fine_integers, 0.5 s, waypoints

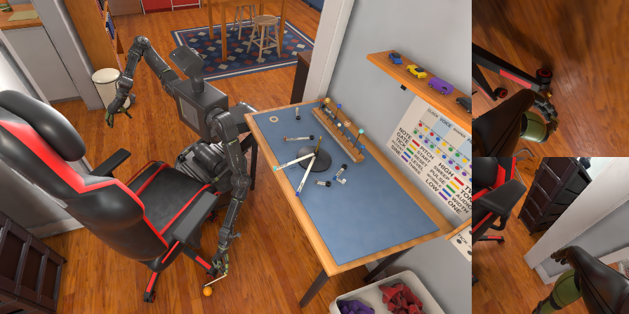R 380 -290 667, 0 0 -100, 100 0 0, 96, tips 15 -12 123, 21 106 124, 4 106 125, -13 107 122, -28 104 102. L 379 597 153, 37 80 -47, -34 58 74, 3, tips 16 -41 123, 25 -59 125, 6 -58 124, -10 -43 56, -22 -42 51. Base. Camera 648 992 1604, -45 -50 -74, -74 67 -1
37991,-29018,66707,22212,22211,47,9600,1494,-1205,12306,2111,10566,12423,395,10633,12532,-1254,10669,12162,-2815,10436,10222,37905,59713,15257,-1750,23213,12285,281,1620,-4073,12269,2491,-5874,12492,632,-5836,12439,-988,-4317,5554,-2180,-4223,5071,0,0,0

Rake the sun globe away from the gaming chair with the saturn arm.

38003,-28994,66705,22208,22207,47,9600,1492,-1200,12307,2112,10562,12425,393,10631,12533,-1256,10666,12164,-2816,10434,10224,39792,61090,16568,4,22314,12884,0,1660,-6088,11364,2209,-4801,12095,516,-4807,11924,-1003,-4260,5576,-2121,-4182,5098,2,2,-1
